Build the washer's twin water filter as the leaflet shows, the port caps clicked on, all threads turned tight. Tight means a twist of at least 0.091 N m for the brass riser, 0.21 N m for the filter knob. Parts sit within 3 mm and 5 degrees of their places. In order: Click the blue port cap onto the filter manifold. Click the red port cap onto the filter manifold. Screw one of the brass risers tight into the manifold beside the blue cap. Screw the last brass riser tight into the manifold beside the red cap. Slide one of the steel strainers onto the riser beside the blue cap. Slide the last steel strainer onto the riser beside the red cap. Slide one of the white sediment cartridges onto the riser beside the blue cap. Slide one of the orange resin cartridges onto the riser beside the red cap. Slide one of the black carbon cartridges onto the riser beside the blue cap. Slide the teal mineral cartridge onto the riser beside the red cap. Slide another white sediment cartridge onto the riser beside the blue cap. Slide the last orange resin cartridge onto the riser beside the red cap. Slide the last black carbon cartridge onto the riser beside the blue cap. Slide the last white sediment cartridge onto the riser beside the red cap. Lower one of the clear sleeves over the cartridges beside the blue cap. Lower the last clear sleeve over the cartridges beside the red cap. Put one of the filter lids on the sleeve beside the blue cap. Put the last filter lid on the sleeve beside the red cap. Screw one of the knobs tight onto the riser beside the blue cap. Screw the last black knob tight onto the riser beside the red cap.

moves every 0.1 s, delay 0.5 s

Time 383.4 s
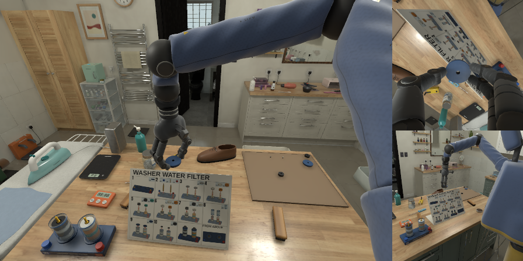C530 R470602373501600500424501436048t500464676i515536678m485535678e570487365

R434513485e439515498
R435513485500499501500e440515495
R435514485e439517492
R434515485e439518488
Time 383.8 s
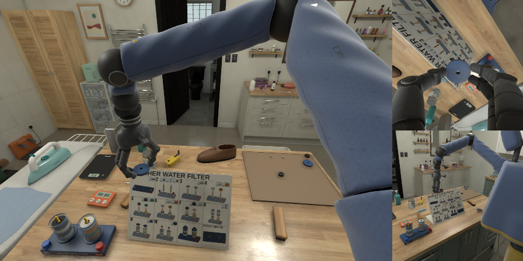C530 R442607366501600500424501435048t500464676i515536678m485535678e541490367

R435518485e439520485
R437522486e440523483
R439526487e442527481
R444533488e446532481
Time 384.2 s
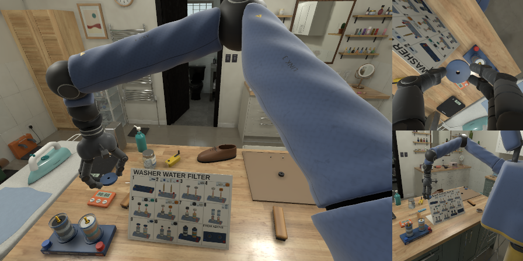C530 R414613360501600499424501435048t500464676i515536678m485535678e513496364

R452539489e453534482
R466539492e466539490
R482535496
R494524499
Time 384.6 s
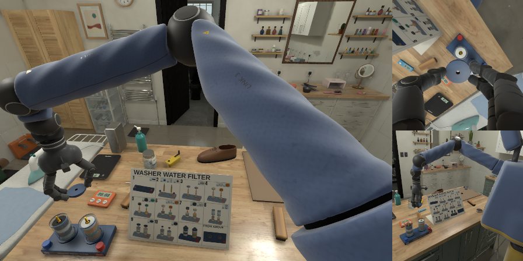C530 R386622354501600499424500435048t500464676i515536678m485535678e486505355

R500510499
hold
hold
hold
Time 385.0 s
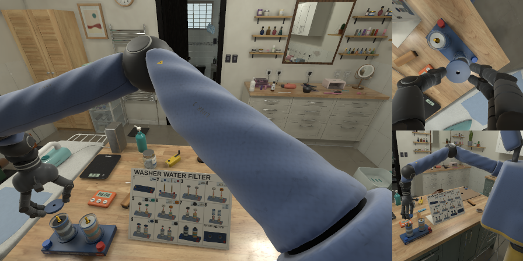C530 R368639350501600499424501435048t500464676i515536678m485535678e471520350

hold
hold
hold
R502499500
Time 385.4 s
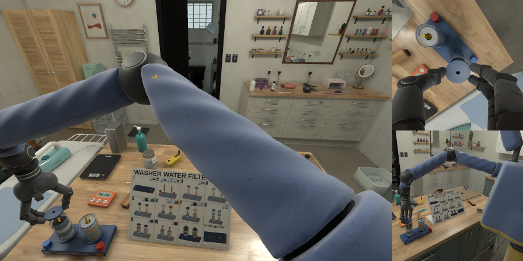C530 R366644350500600500424500435048t500464676i515536678m485535678e470522350

hold
R502499500
hold
hold
hold
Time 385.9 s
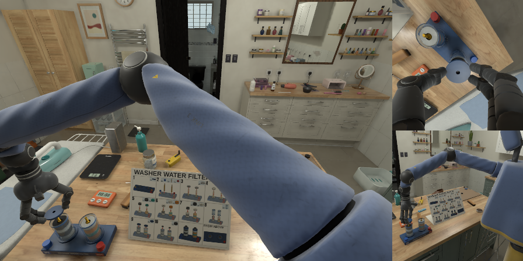C530 R367644350500600500424500435048t500464676i515536678m485535678e470522350

R500505498
R499511497
R499512498
R500511499
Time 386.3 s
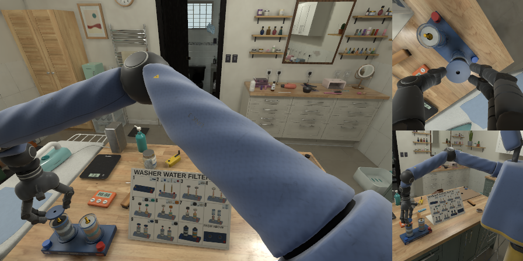C530 R367644350500600500424500435048t500464676i515536678m485535678e470522350

R501511499
R501510499500499501500
R501505499500495501500
R501501499500490500500
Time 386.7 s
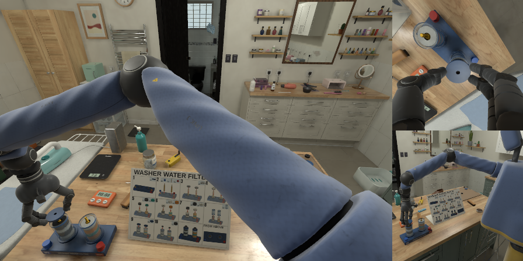C530 R366648350500600500424500435048t500464676i515536678m485535678e469525350

R501501499501484500500
R500501499501479500500
R500501499500478500500
R500501499500478501500e496492495
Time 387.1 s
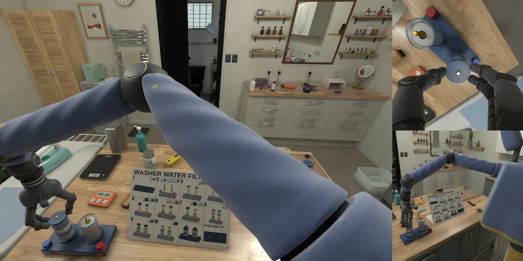C530 R367652350500600500426500432048t500465676i515536678m485535678e469527351

R502500499500478501500e497495497
R501499499500478500500e501506502
R501500499500482500500
R501500499500487500500
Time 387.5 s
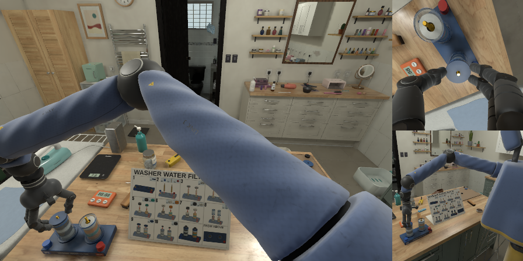C530 R366653350500600500449500414048t500465676i515536678m485536678e468525349

hold
hold
R501499499500500500500
hold
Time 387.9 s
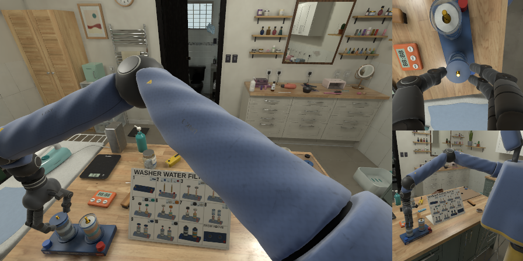C530 R366654350500600500478500402048t500465676i515536678m485535678e468524349

Rt500507499i500494499m500493499
Rt500502500i500498500m500498500
Rt500499500i500501500m500501500
Rt500498500i500502500m500502500
R500499499t500497500i500503500m500503500
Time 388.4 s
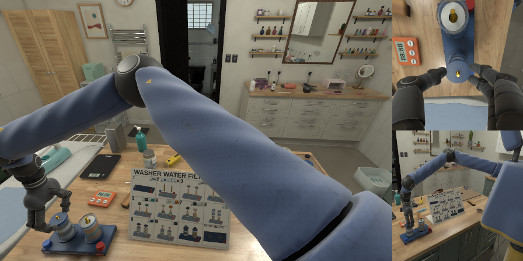C530 R367654350500600500484500401049t500464676i515536678m485535678e468523349

Rt500496500i500504500m500504500
R501498499t500493500i500507500m500507500
Ri500505500
hold
Rm500501500
R501492499
R501481499
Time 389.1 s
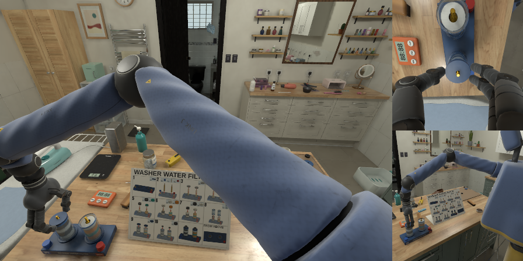C530 R366654350500600500483500401057t500460677i515540678m485540678e467523349

R505467502
R514455507
R526451516
R538455524e537467513
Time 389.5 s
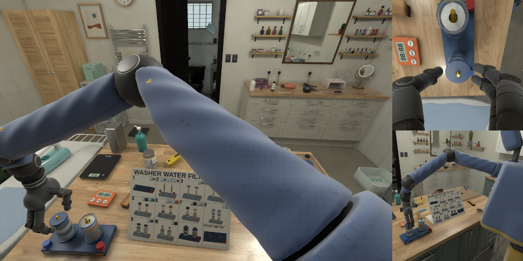C530 R367652350500600500483500401066t500455677i515543678m485544678e468522349

R546461529
R549464532
R549467532
R549468532500499499500
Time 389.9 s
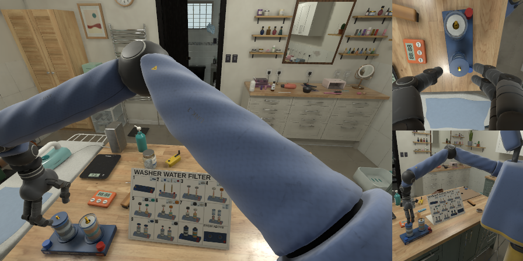C530 R371638353500600500484500401066t500455677i515544678m485544678e477511351

R550470531e545478508
R552474530e546480507
R555479530e548485508
R557485529e549489508
